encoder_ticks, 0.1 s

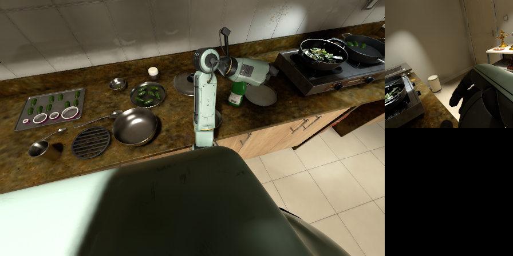R joints -77 37 112 -71 -105 91, 429 496 1141, 66 46 -59, 66 -74 15, 16, tips 22 32 129, 23 81 130, 8 53 89, -14 48 80. Torso joints 560. Base. Head 76 58. Camera 46 67 1526, 13 51 -85, 97 -24 0
1174,2464,3322,1241,858,3087,16,22,32,129,23,81,130,8,53,89,-14,48,80,560,0,0,2048,2914,2707

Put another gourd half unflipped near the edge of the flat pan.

1174,2464,3322,1241,858,3087,16,22,32,129,23,80,130,8,52,90,-14,48,80,560,-54,0,2041,2913,2707
